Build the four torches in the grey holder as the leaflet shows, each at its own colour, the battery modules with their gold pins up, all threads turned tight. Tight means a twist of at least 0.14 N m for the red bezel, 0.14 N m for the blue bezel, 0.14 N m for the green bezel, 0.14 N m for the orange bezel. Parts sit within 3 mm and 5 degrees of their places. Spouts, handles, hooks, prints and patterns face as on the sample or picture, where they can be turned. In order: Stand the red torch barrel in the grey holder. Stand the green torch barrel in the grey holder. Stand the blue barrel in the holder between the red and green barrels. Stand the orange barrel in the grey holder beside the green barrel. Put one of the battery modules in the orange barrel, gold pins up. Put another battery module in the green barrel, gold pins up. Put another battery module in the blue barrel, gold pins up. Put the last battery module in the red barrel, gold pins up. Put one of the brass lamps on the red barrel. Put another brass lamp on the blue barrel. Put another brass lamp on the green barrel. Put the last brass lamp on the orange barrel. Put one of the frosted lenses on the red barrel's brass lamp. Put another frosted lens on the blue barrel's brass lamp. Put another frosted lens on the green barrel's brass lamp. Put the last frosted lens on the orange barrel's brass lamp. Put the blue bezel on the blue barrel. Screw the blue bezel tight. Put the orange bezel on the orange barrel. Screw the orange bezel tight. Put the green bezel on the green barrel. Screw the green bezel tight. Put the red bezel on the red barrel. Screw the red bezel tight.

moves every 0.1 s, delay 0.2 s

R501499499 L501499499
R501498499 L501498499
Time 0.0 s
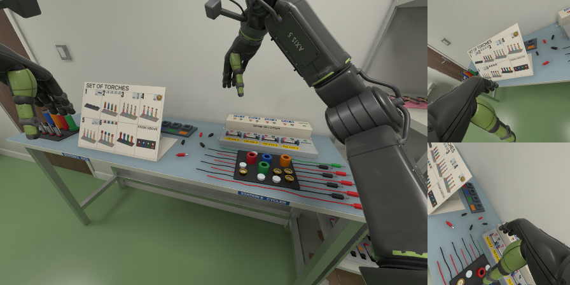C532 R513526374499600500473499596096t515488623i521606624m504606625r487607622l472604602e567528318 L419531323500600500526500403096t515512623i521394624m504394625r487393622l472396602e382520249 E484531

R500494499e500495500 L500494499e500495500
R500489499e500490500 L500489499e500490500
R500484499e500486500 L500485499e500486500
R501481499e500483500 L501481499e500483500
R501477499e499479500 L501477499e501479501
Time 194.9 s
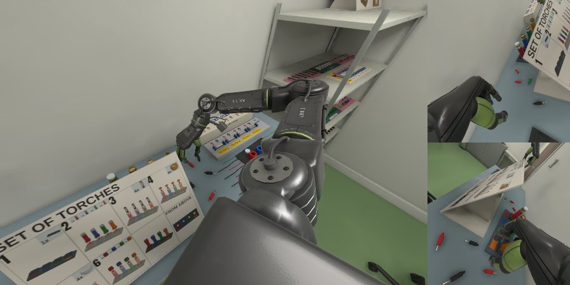C545 R478620355499600500418500443033t515522625i523570625m506570625r490540566l479539559e563553347 L359597258500600500497500400013t515473624i515434625m507456574r490460566l479461560e389547166 E441544

R557510513500498500500
R556510513e518490483
R557510513e516493484
R557510513500499500500e514497486
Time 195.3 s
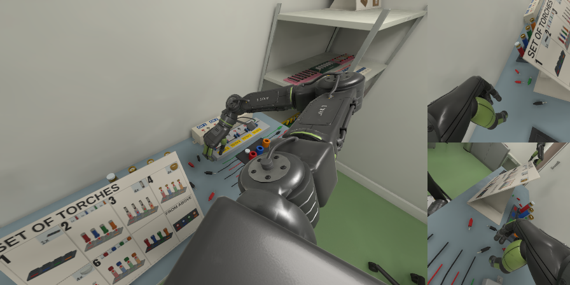C544 R504625361499600500419499442033t515522625i523570625m506570625r490540566l479539560e575545338 L359597258500600500497500400013t515473624i515434625m507456574r490460566l479461560e389547166 E441544

R558510513
R557509512500498499500
R557509512
R558509513501499500500
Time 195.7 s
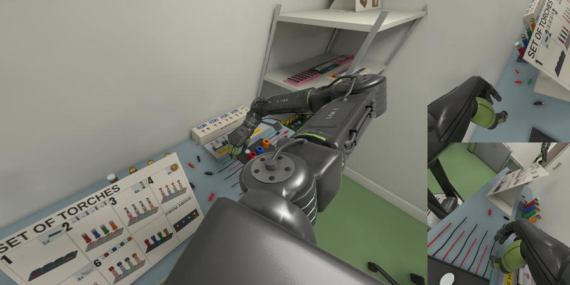C544 R530630367499600500419499441033t515522625i523570625m506570625r490540566l479539560e581544331 L359598258500600500497500400013t515473624i515434625m507456574r490460566l479461560e389548166 E441544

R558509513501499500500e502507499
R558508513e499511503
R556508513500498500500
R555509512
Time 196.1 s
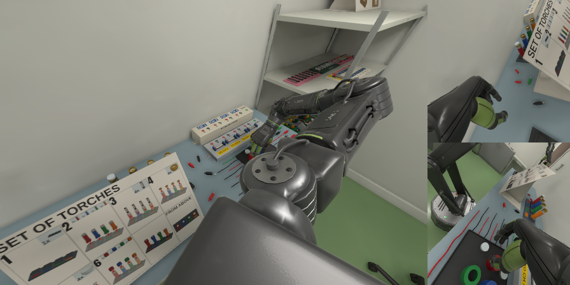C544 R555635373500600500420500439033t515522625i523570625m506570625r490540566l479539560e583545330 L359598258500600500497500400013t515473624i515434625m507456574r490460566l479461560e388548167 E441544

R549510511
R535510508
R520509505501499499500
R509505502
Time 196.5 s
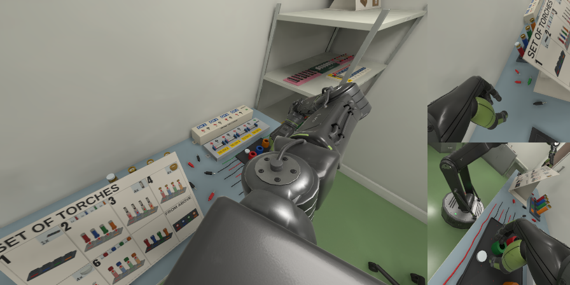C545 R578639378499600500422499438033t515522625i523570625m506570625r490540566l479539560e578551335 L359597258500600500497500400013t515473624i515434625m507456574r490460566l479461560e388548166 E441544

hold
hold
hold
hold
hold
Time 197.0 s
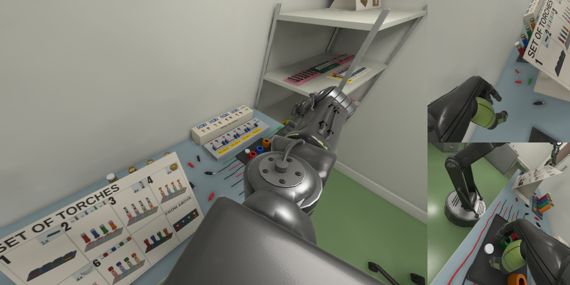C545 R581641379500600500422500437033t515522625i523570625m506570625r490540566l479539560e574555339 L359597258500600500497500400013t515473624i515434625m507456574r490460566l479461560e388548166 E441544

R499499498
R499498497
R500498497
hold
hold
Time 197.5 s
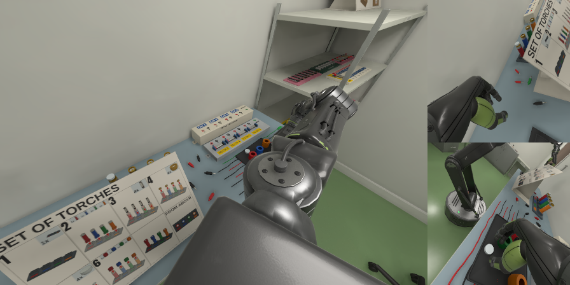C545 R581641379500600500422500437033t515522625i523570625m506570625r490540566l479539560e575555339 L359597258500600500497500400013t515473624i515434625m507456574r490460566l479461560e388548166 E441544

hold
R498504498
R497509497e493504506
R497508498e485500514
R498509498e477500517
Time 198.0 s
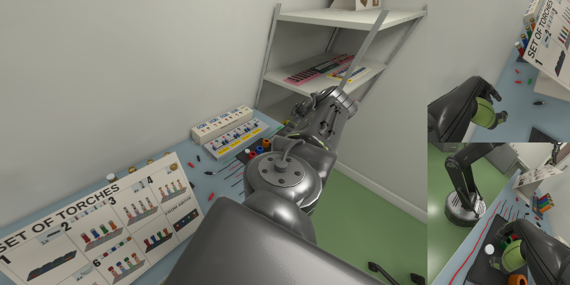C545 R581642378500600500422500437033t515522625i523570625m506570625r490540566l479539560e574555339 L359597258500600500497500400013t515473624i515434625m507456574r490460566l479461560e388548166 E441544

R499514497e474509518
R500516499e476517515
R501512499
R501505498
